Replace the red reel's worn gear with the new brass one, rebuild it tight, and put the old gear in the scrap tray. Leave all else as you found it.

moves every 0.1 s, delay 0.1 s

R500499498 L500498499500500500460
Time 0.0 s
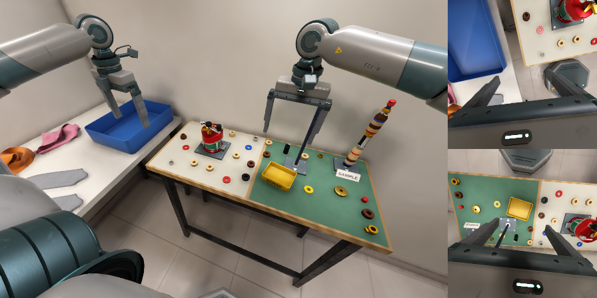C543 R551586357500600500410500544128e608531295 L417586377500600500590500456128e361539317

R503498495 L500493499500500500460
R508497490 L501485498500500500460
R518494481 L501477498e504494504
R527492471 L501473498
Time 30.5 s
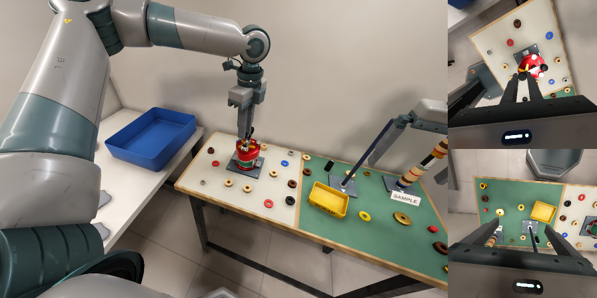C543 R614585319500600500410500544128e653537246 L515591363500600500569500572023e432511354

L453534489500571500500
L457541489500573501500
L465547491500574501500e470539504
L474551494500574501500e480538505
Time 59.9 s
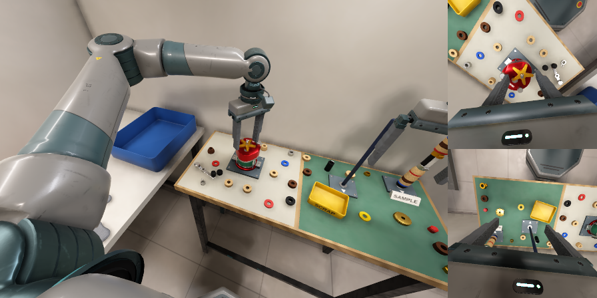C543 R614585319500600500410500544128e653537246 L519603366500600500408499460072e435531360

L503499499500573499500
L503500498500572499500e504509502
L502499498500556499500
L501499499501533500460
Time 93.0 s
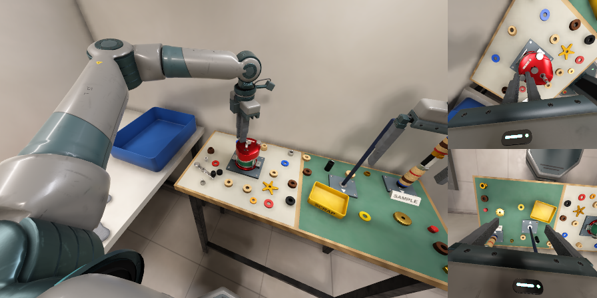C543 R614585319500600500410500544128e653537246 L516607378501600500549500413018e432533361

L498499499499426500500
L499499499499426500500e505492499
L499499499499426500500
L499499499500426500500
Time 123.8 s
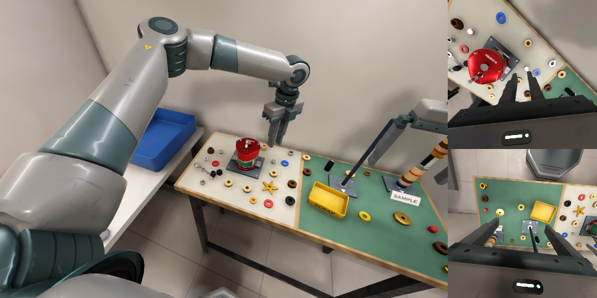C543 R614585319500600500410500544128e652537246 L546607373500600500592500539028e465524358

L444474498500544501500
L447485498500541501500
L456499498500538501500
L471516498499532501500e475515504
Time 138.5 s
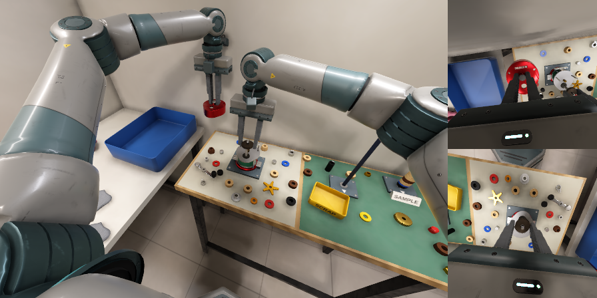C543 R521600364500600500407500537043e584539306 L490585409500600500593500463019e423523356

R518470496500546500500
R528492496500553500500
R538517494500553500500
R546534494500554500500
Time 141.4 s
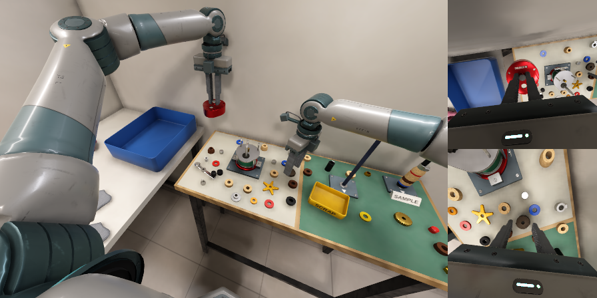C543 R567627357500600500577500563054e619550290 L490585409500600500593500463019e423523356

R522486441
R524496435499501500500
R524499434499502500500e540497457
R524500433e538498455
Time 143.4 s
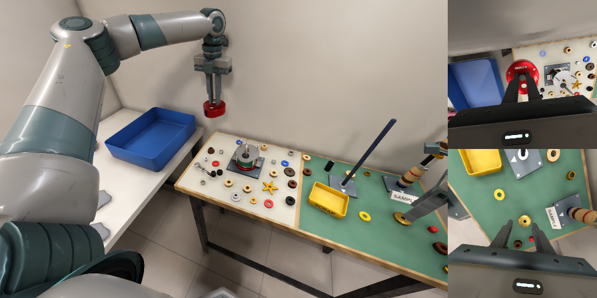C543 R641622310499600500583500556054e660548227 L490585410500600500593500463019e423523356

hold
hold
hold
hold
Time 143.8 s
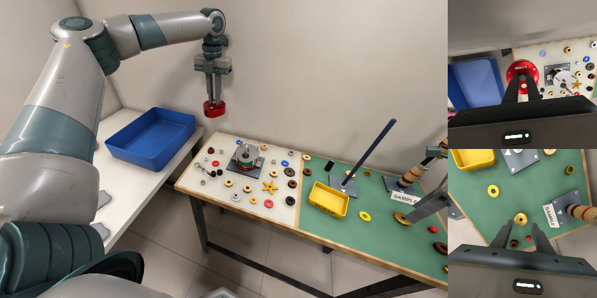C543 R644625311500600501583500556054e660549227 L490585410500600500593500463019e423523356

R499499500
R498499500
R498499501
R498499500
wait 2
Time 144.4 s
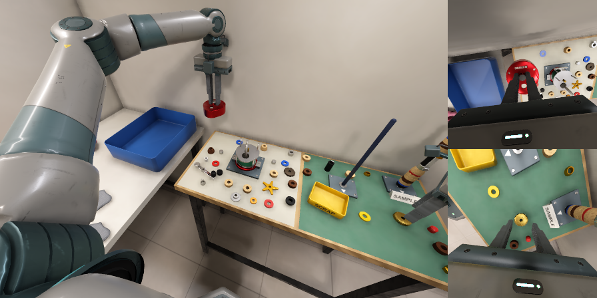C543 R643625311500600501583499556054e660549227 L490585410500600500593500463019e423523356

R497506499
R495512499
R495520499
R496522500
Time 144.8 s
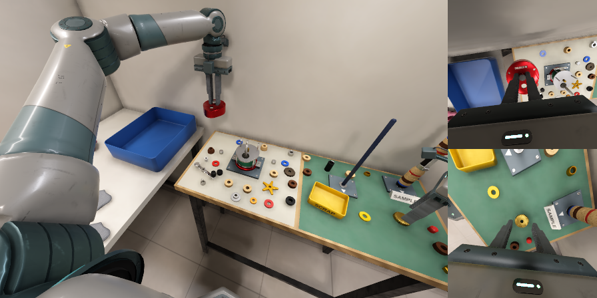C543 R642627311500600500583500556054e660550228 L490585410500600500593500463019e423523356

R498520500500500500500
R499515499
R499508499
hold
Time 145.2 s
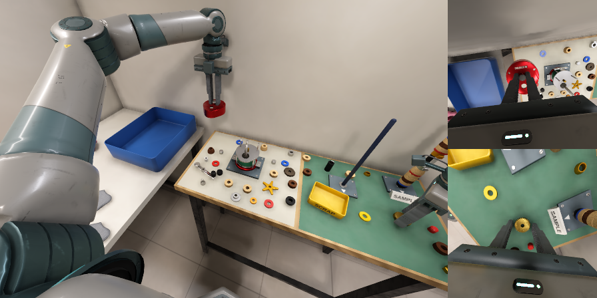C543 R642634311500600500583500556054e660553228 L490585410500600500593500463019e423523356

hold
hold
R500499500500500500460
R500499500500500500460
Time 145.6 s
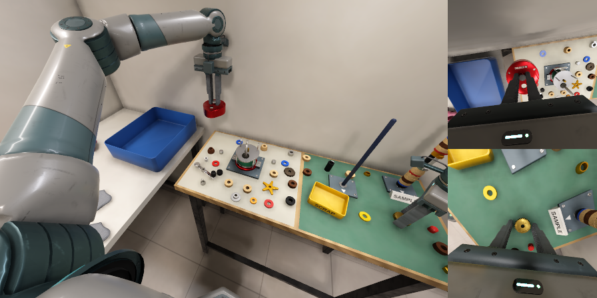C543 R642635311500600500583500556053e660553228 L490585410500600500593500463019e423523356

R500499500500500500460
R499499499500500500490
R499496499500500500490
R499490499500500500490
R500485499
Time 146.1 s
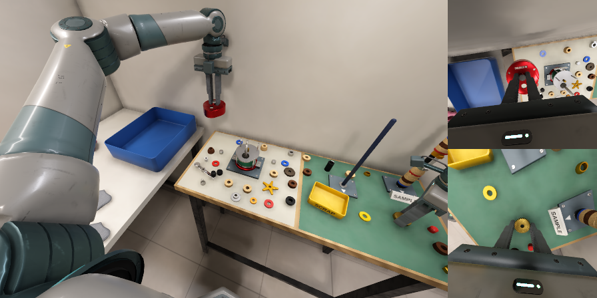C543 R642634311500600500583500556042e660553229 L490585410500600500593500463019e423523356

R500481499
R499483499
hold
hold
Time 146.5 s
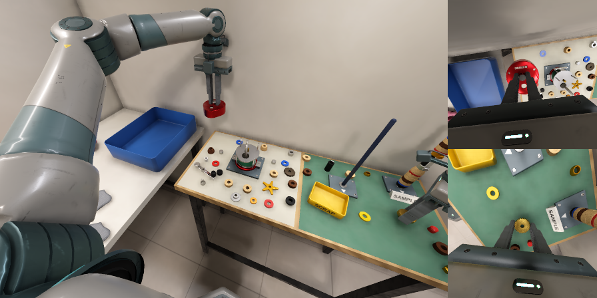C543 R642629311500600500583500556042e660552228 L490585410500600500593500463019e423523356

hold
hold
R500488499500502500500
R500475499500504500500
R500456500500507500500
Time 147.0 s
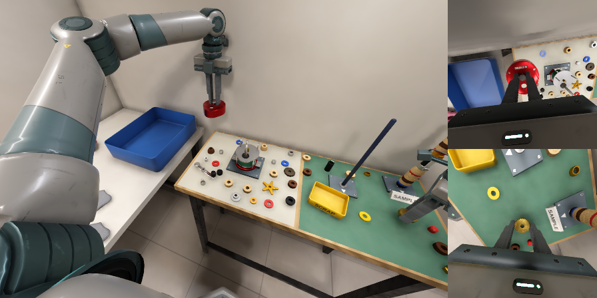C543 R642628311500600500583500556042e660551228 L490585410500600500593500463019e423523356

R498442500500509500500e498475501
R494433501500511500500e496470505
R486432501500512500500e495469507
R472441503499514500500e493473514
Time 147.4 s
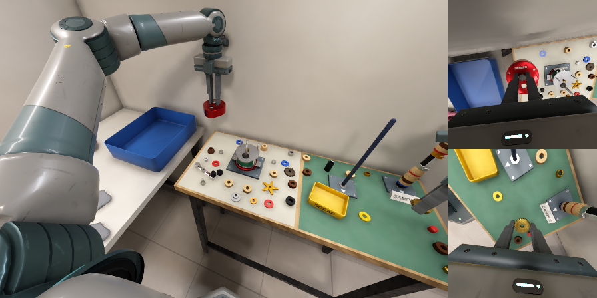C543 R641612311500600501588500548042e660544227 L490585410500600500593500463019e423523356

R456452506499514500500e491475521
R443469508499514500500e488479530
R434482510500512500500e487483533
R431491510500512500500
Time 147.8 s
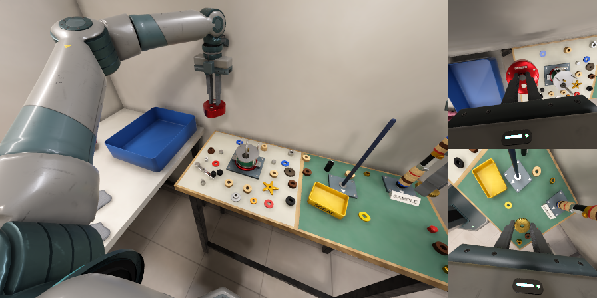C543 R630595313500600500594500533042e657535233 L490585410500600500593500463019e423523356

R429495510500511500500
R429496510500511501500
R429496510500511501500
R430496511500512501500e474488545
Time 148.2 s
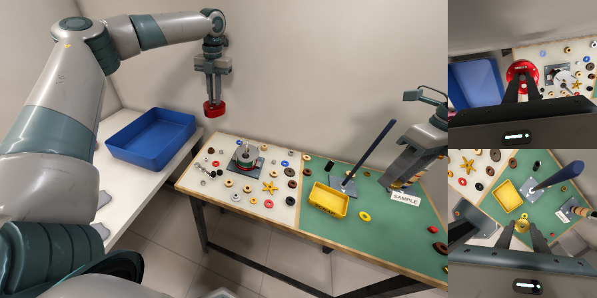C543 R606592317501600500598499520042e652530245 L490585410500600500593500463019e423523356

R430497513500512501500e470485546
R431497517500512500500
R433497522501511500500
R436496527501511500500
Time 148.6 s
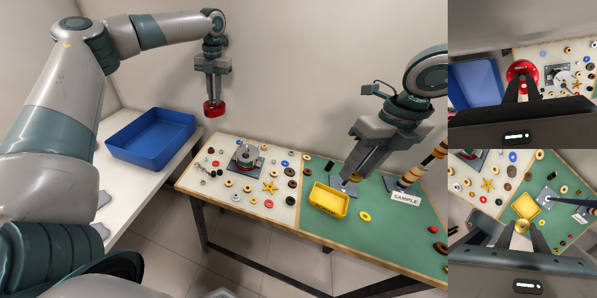C543 R583592321500600499600500507042e642525261 L490585410500600500593500463019e423523356

R438496532501511501500
R441496537501512501500
R443497541501512501500
R444497543501511500500
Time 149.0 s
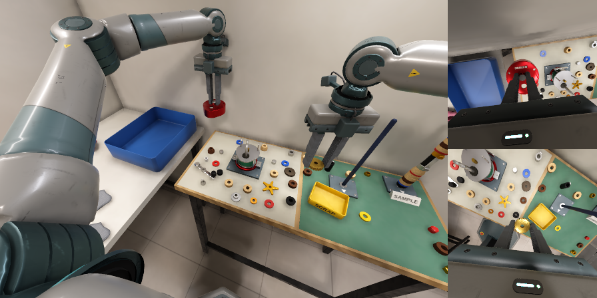C543 R562591331500600500600500493042e627522277 L490585409500600500593500463019e423523356

R445497543501511500500e442497541
R445497543501511500500e439498538
R446496542501511500500e437499535
R446496542501511500500
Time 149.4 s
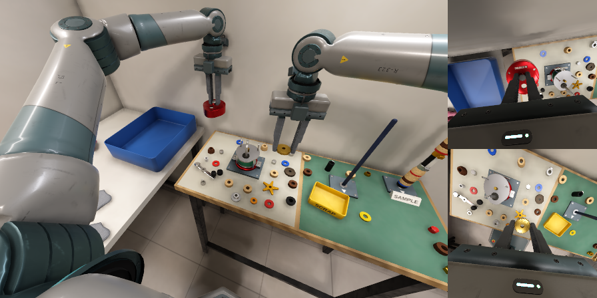C543 R543590346500600499598500480042e608521291 L490585409500600500593500463019e423523356

R449497540501511500500
R457503534501510500500
R468508526501508500500
R482514515501506500500
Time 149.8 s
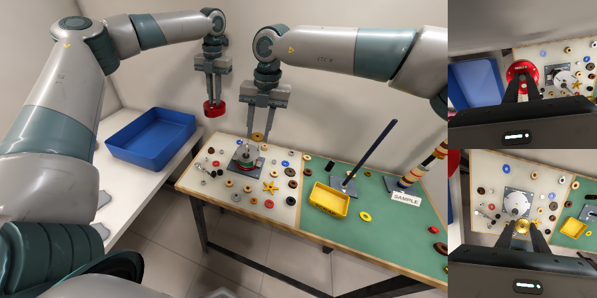C543 R526589360500600499595499468042e587522301 L490585409500600500593500463019e424523356

R493515506
R499511501
R501505499
hold
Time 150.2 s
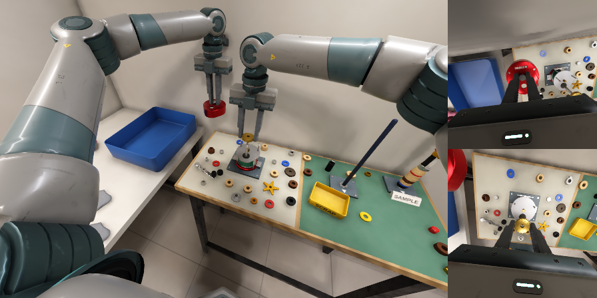C543 R521594364501600500593499463042e581525304 L490585409500600500593500463019e424523356

hold
hold
hold
hold
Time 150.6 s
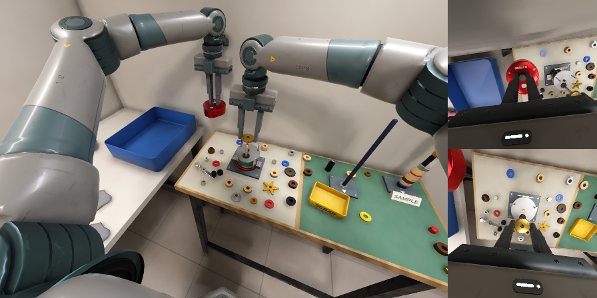C543 R521595364500600500593499463042e581525304 L490585409500600500593500463019e423523356

hold
R502498497
hold
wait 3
R500502498
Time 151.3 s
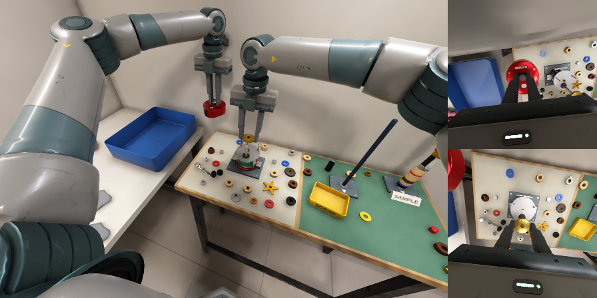C543 R521595364500600500593499463042e581525304 L490585409500600500593500463019e423523356

R500505498
R500509498
R500510499
R499509499499500498500
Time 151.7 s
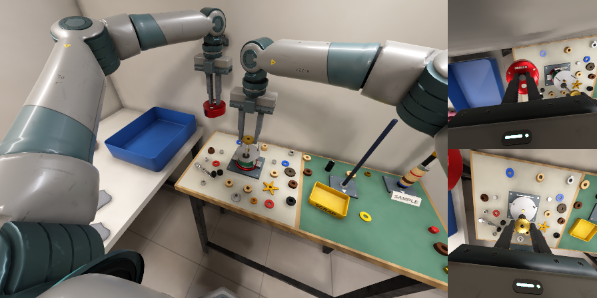C543 R521597364500600500593499463042e582526304 L490585409500600500593500463019e423523356

R499507499499500496500
R499505499499500495500
R500504499
R502502498
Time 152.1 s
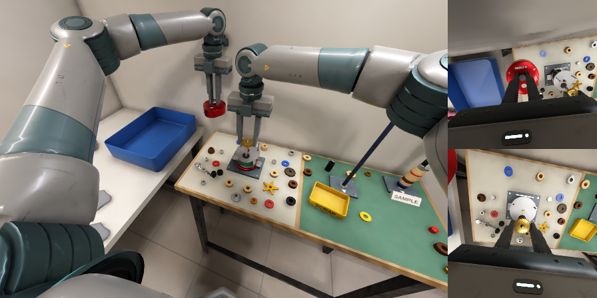C543 R521600364505600498593495463042e579527305 L490585409500600500593500463019e424523356

R503502498
R504502497
R504502497
R504500497501500502500
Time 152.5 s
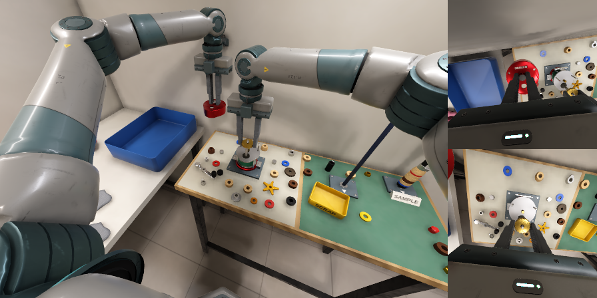C543 R521601364505600498593495463042e579527305 L490585409500600500593500463019e424523356

R503500498501500503500
R502500498501500504500
R501501499
R501501499501500501500
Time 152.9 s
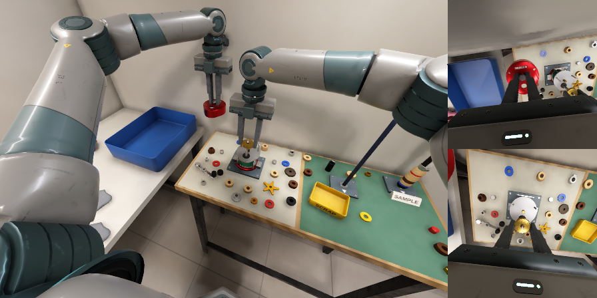C543 R521601364501600500593499463042e582528305 L490585409500600500593500463019e424523356

hold
hold
R501499499500500500500
hold
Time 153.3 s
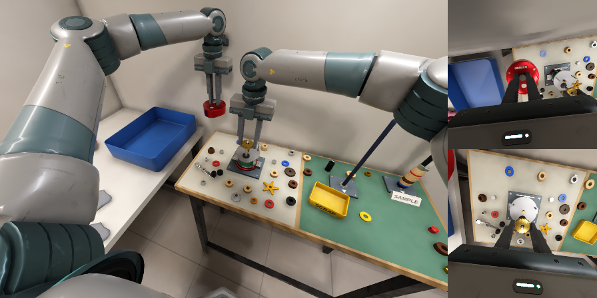C543 R521602364500600500593500463042e583528304 L490585409500600500593500463019e424523356

hold
hold
R500502499499500498500
R500506499499500496500
R501506498499500496500
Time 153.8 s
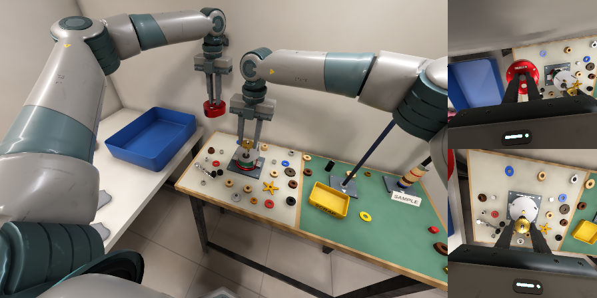C543 R521602364500600500593500463042e582529305 L490585409500600500593500463019e424523356

R502506497
R502509498501500501500
R501515498502500504500
R501522498
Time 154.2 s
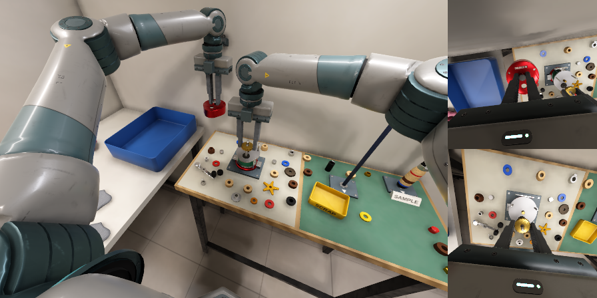C543 R521604364504600499593496463042e580530305 L490585409500600500593500463019e424523356

R501524499
R501521499
R501515498
R501507498500500500500
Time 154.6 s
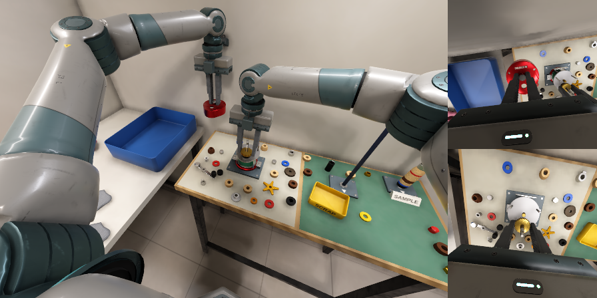C543 R521612364500600500593500463042e583534306 L490585409500600500593500463019e424523356

hold
R501500499
hold
hold
R501500499500500500512
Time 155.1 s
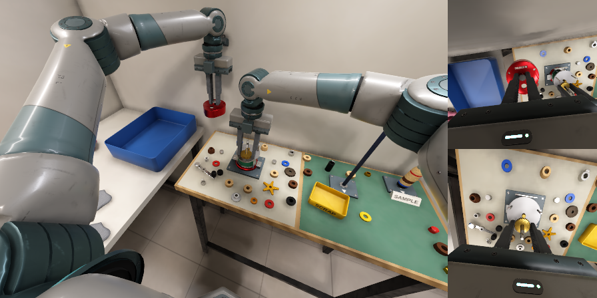C543 R521614364500600500593500463042e583536306 L490585409500600500593500463019e424523356

hold
hold
hold
R499497498
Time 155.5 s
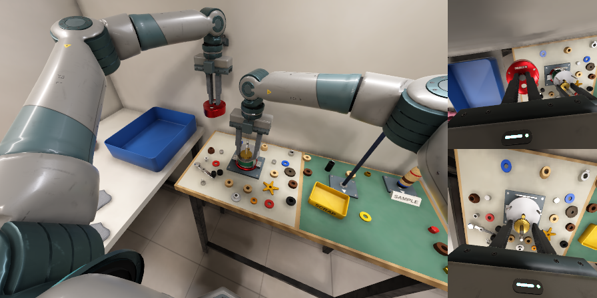C543 R521614364500600500593500463054e583536306 L490585409500600500593500463019e423523356

R500489498
R500480498
R501468499
R500460498
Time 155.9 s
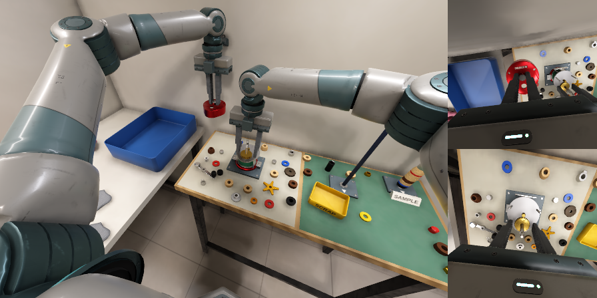C543 R521611364500600500593500463054e583534306 L490585409500600500593500463019e423523356

R500456498
R500458497
R499468494
R498482489500500500475
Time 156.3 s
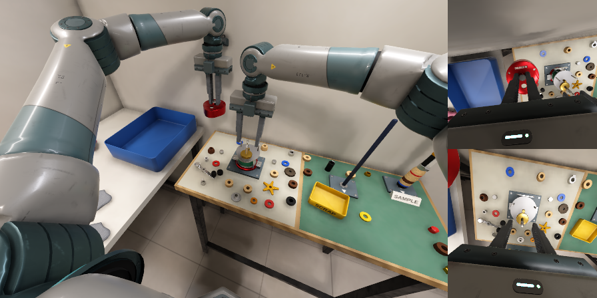C543 R521597363500600500593500463054e582527304 L490585409500600500593500463019e424523356

R495500480
R492516471
R489529462500499500500
R487537456
